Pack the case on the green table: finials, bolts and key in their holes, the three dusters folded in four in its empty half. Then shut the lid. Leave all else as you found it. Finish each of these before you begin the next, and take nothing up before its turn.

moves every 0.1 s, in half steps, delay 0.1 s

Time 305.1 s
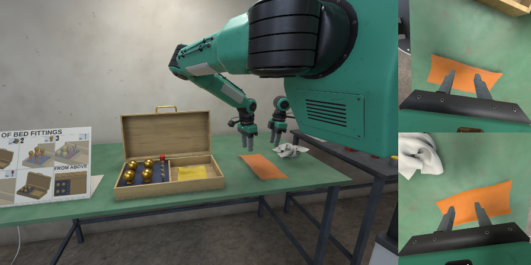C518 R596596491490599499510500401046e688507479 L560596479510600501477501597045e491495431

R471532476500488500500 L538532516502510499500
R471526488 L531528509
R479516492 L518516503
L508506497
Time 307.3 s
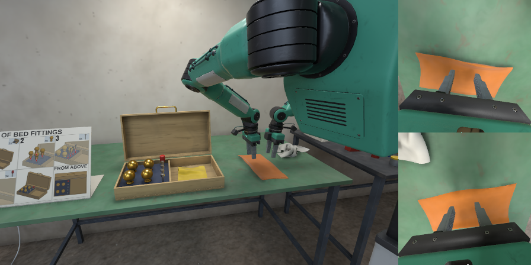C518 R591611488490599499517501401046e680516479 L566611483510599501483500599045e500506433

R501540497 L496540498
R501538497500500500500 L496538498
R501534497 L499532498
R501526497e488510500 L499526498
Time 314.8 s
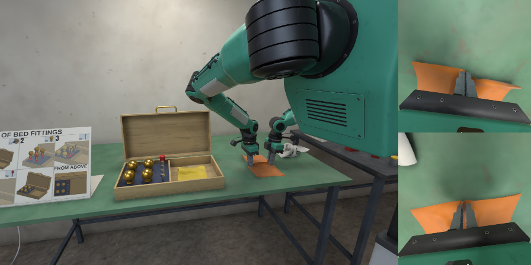C518 R591622487489599498517500402008e678520479 L566622483510599502483500599002e502515432

hold
hold
L498498497500500500540
L498498497500500500540
L499500498500500500536
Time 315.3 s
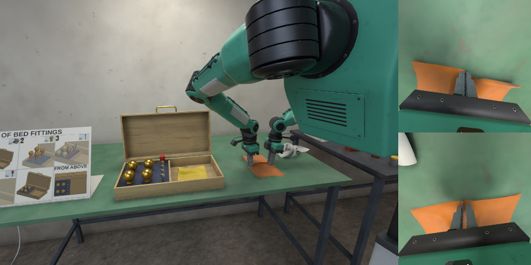C518 R591622487489599498517500402008e678520479 L566622483510599502483500599020e502514432

hold
L501498497
hold
L499498498
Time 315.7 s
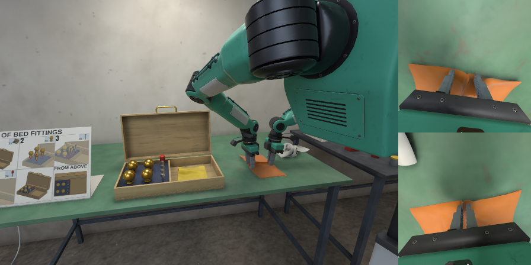C518 R591622487490599498517500402008e678520479 L566622483510599502483500599045e502514432

hold
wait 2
L499494498
L499488498e502490503
L499480498
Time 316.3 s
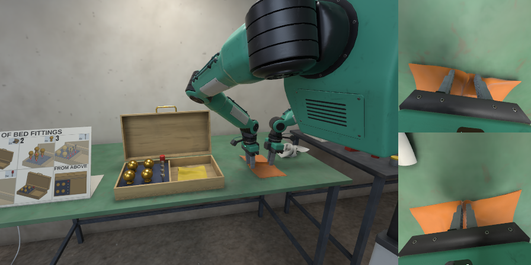C518 R591622488490599498517500401008e678520479 L566621483510599502483500599045e502513432

L501474497
L498472497
L498474497
L499478498
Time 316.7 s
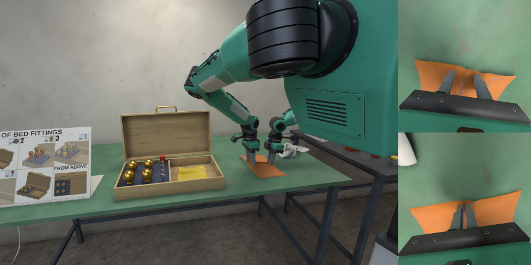C518 R591622488489599498517500402008e678520479 L566616483510599502483500599045e501510432

L499482498
L499490498
hold
hold
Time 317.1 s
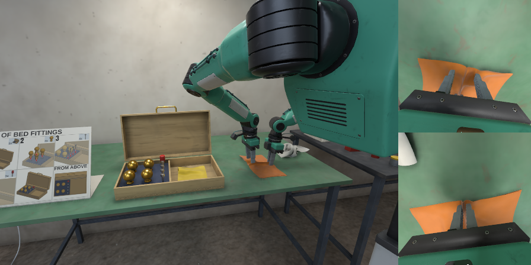C518 R591622488489599498517500402008e678520479 L566614483510599502483500599045e500508432

hold
L502502499501498497486
L506506498
L510512501501500497500
L513514501501500497500
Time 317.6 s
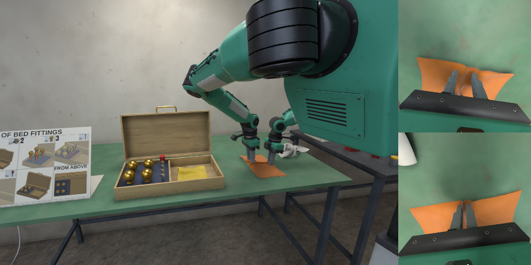C518 R591622487490599498517500402008e678520479 L567616483512599502483500598031e501510432

L510520501501500497500
L504524500501500497500
L502524499
L500520500
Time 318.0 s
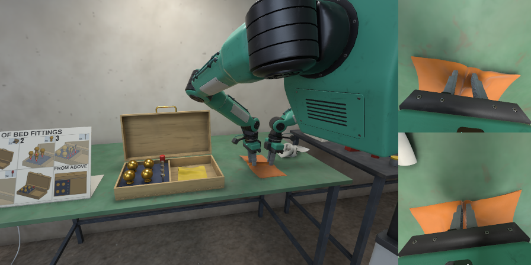C518 R591622487489599498517500402008e678520479 L568621484513599502482500598031e502514432

L501516497e509510499
L501512497e511506502
hold
L499502498500500500497
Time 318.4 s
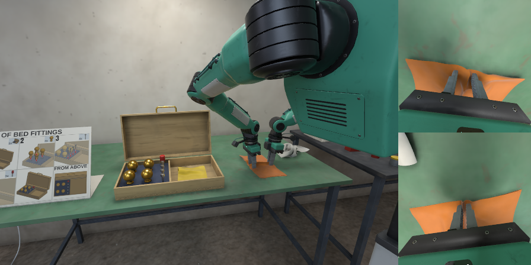C518 R591622487489599498517500401008e678520479 L569623484513599502482500598031e504515432

L499502498502500499490
hold
L499502498500500500509
hold
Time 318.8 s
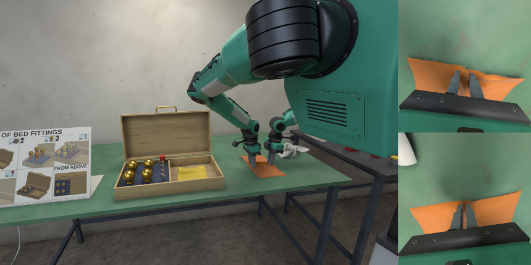C518 R591622487489599498517500401008e678520479 L569623484514599502482500598030e504515432

hold
hold
L499502498502500499490
L499502498502500499490
L498502497500500500490
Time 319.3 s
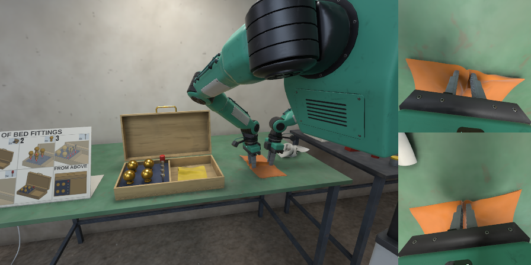C518 R591622487489599498517500401008e678520479 L569623484514599503482500598021e504515432

L499502498500500500490
L499502498500500500491
L499502498500500500494
hold
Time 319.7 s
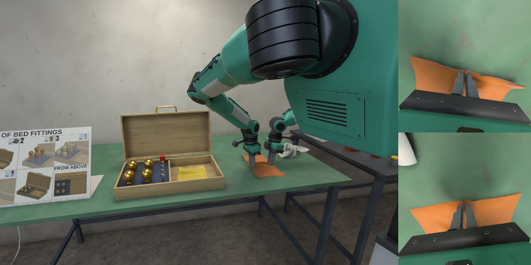C518 R591622487489599498517500401008e678520479 L569623484514599502482500598003e504515432

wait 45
R501496497 L498494497
R501484497 L498482497
R501470497 L497468499
R501456497502500499495 L499456498
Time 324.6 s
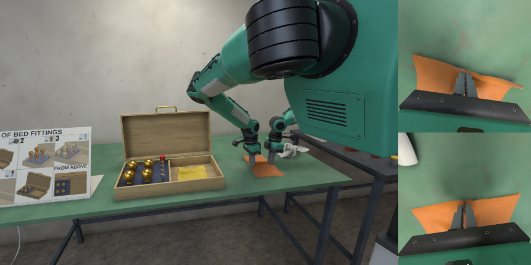C518 R591620488490599498517500402006e679519479 L569621484514599502482500598003e502513432

R500446496 L500446496
R498442497 L498440497e486462504
R498442497 L498440497e489460505
R498440497 L498440497
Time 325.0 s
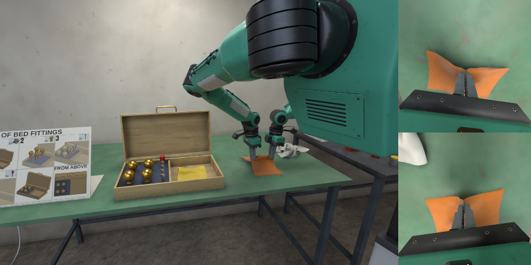C518 R591609487490599499517501402004e682514480 L568610484514599502482500598003e499505433

R498442494 L498442494
R496442493e506470506 L496442493
R492442491498502501500e502470506 L494442490500502500500
R492440491 L492440491
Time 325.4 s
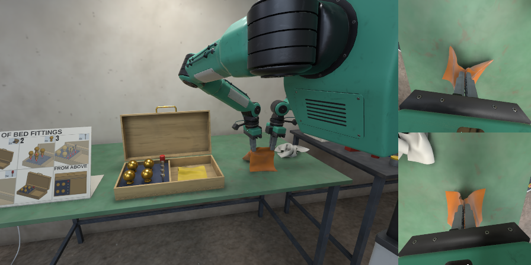C518 R591597487490599499517500402004e684508480 L568598483513599502482500598003e495497432

R491442489500500500500 L491442489
R490442488 L490442488e482462495
R490442488 L491442486e481462493
R490442485e497490502 L490442485e480464491
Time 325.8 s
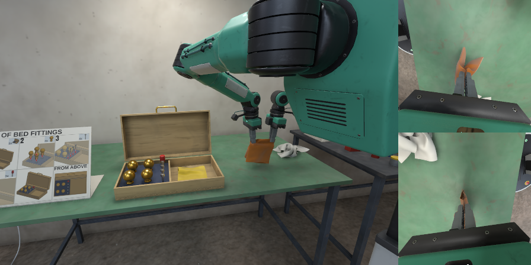C518 R589585485490599499517500401004e684503481 L566586481514599502483500599003e491488431

R490446488e496476505 L490446485e482470490
R491454486 L490452488e486474492
R492464491 L494464490e489482493
R495474492 L494472494e492488495
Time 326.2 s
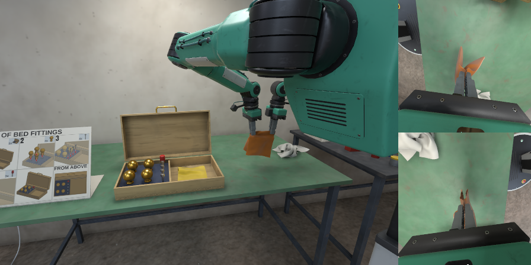C518 R587575483490599499517500401004e684498482 L564576479514599502483500599003e487482429

R497486495 L498486494e496498498
R498492497 Le500502500
hold
hold
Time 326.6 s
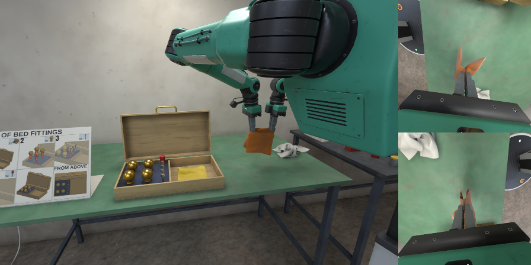C518 R587573482490599498517500401004e684498482 L564573479514599502483500599003e487481429

hold
hold
hold
hold
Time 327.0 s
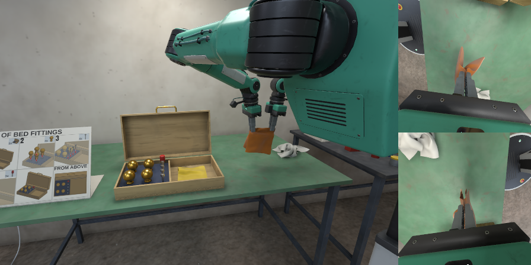C518 R587573482490599498517500401004e684498482 L564573479514599502483500599003e487481429

hold
hold
hold
hold
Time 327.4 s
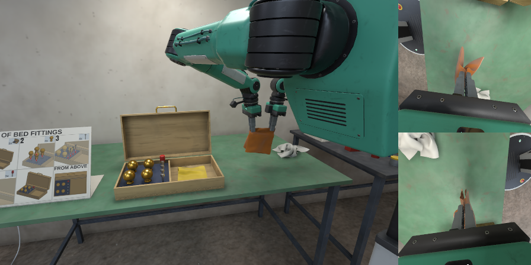C518 R587573482490599498517500401004e684498482 L564573479514599502483500599003e487481429

hold
hold
hold
hold
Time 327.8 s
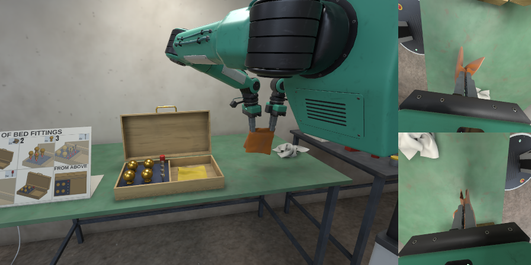C518 R587573482490599498517500401004e684498482 L564573479514599502483500599003e487481429

hold
hold
hold
hold
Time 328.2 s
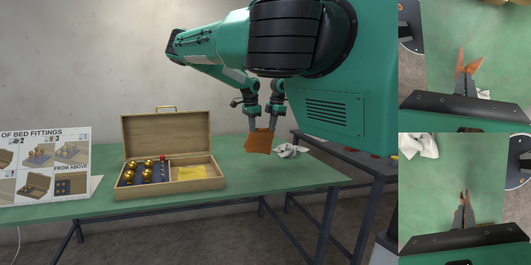C518 R587573482490599498517500401004e684498482 L564573479514599502483500599003e487481429

hold
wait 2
R493500485 L493498485
R487500473 L487500473
R479500456 L479500456
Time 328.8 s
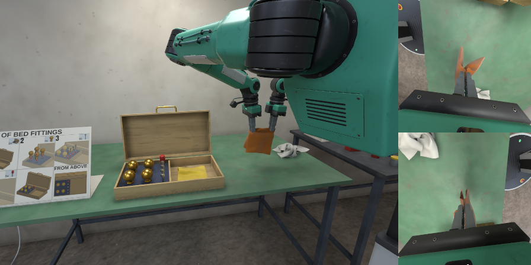C518 R586573481490599498517500401004e683498482 L564573477513599502483500599003e485481428

R474500443 L474500443e464486477
R469502432 L469500432
R467502426 L467502426
R465502423 L466502424
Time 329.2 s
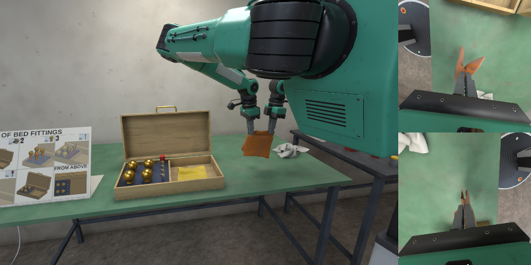C518 R581573469490599499517500401004e676501484 L558574465514599502483500599003e477478422

R464502424e444510512 L466504424
R466502424498500501500 L466504424
R466502424 L467504426
R468504423 L466504424500500500500e460492464
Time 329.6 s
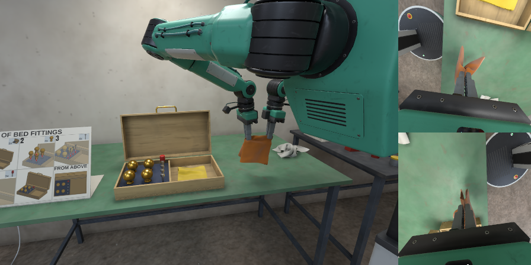C518 R574574454490599498517500401004e664504486 L551575450514599502483500599003e468476415

R465502425 L466502424
R461504427 L463504426
R456506431 L458508430
R449508438 L449510438
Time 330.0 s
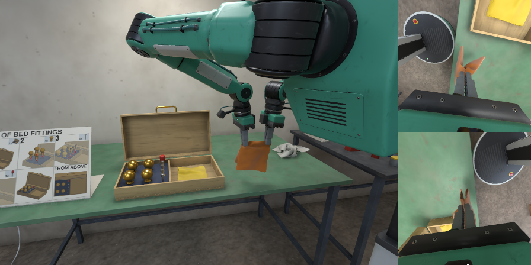C518 R566575439490599498517500401004e649508487 L544576435514599503483500599003e459475406

R443512444e415518492 L443512444
R437514452 L437514450e443522425
R434514459 L433516457e441534414
R432514463 L430516461e442542404
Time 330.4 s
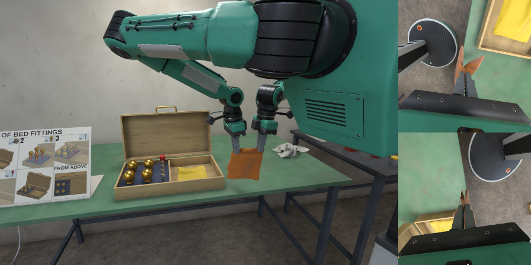C518 R554578428490600498517500401004e631512484 L532578424515599503483500599003e447480390

R430516464 L430516461e450538402
R429516467501500502500 L428516465e458538399
R431516470 L429516469e465528404
R429514474 L426516473
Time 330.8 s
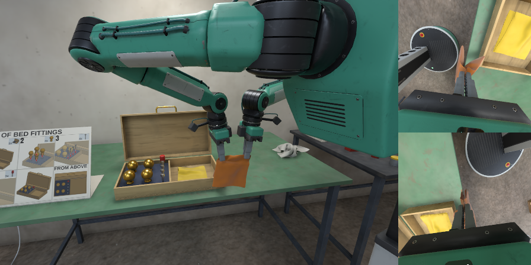C518 R539581421490600498517500401004e615516479 L517582417515599503483500599003e438487369

R430514478 L428516477e480514413
R427514482 L426514480e485520413
R427512485 L426512483
R430512487 L429510486499498503500
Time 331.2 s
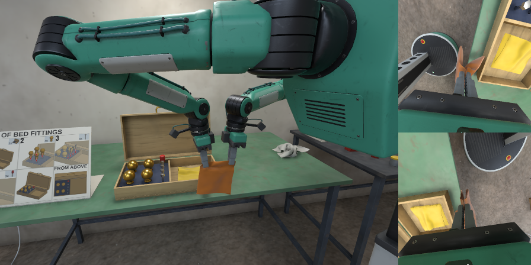C518 R523585416490600498517500401004e602518471 L501585413515599503483500599003e434490351

R440512491 L439510489
R455508496 L452506492
R467504497 L468504494
R485500498 L483502496
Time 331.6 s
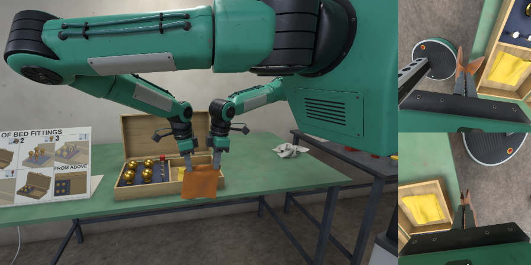C518 R511587415490599498517500401004e594520466 L489588411514599503482500598003e433490342

R496498498
hold
hold
hold
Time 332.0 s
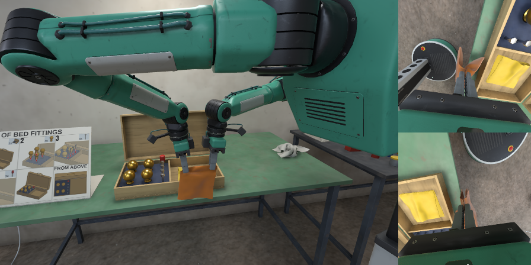C518 R509587414490599498517500401004e594520465 L487588411514599503482500598003e433490342

hold
R506498498 L504498500
L507498500
hold
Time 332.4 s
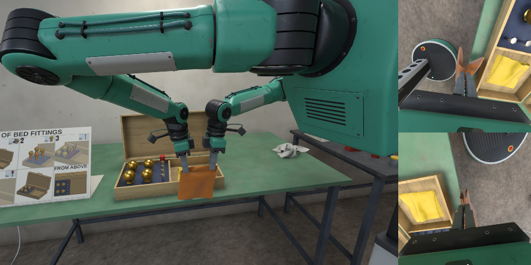C518 R510587414490599498517500401004e594520466 L487588411514599503482500598003e433490342

hold
hold
hold
hold
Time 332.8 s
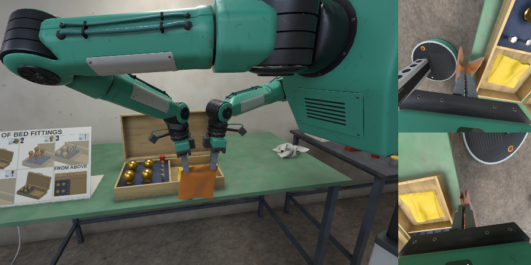C518 R510587414490599498517500401004e594520466 L488588411514599503482500598003e433490342

hold
hold
hold
hold
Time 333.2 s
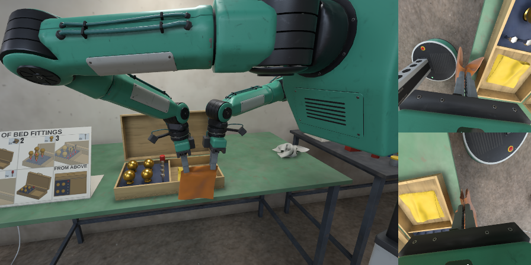C518 R510587414490599498517500401004e594520466 L488588411514599503482500598003e433490342

hold
hold
R502500506 L502498506
R500500514 L500498514
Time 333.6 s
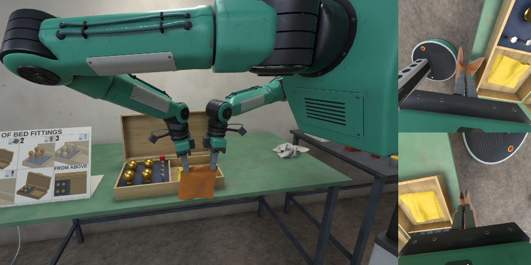C518 R510587414490599498517500401004e594520466 L488588411514599503482500598003e433490343

R499500524 L497498525
R499500532 L496500531
R497502537 L496500538499502498500
R496502543 L495500541
